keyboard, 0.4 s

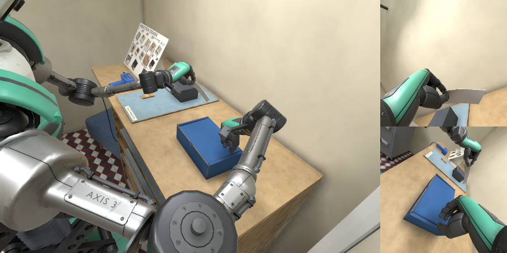R 161 445 478, 9 99 5, -40 -1 92, 12, tips 15 33 125, 21 60 126, 4 60 125, -13 61 121, -27 63 109. L 36 358 772, 50 67 55, -44 74 -50, 0, tips 16 -41 124, 17 -51 125, 6 -45 64, -10 -43 56, -22 -42 51. Base. Camera 1366, 5 61 79, 100 -7 0

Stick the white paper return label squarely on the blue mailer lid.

L> d29 s54 e16 thumb 0 -3 -1 index 0 3 -2 middle 0 0 -1
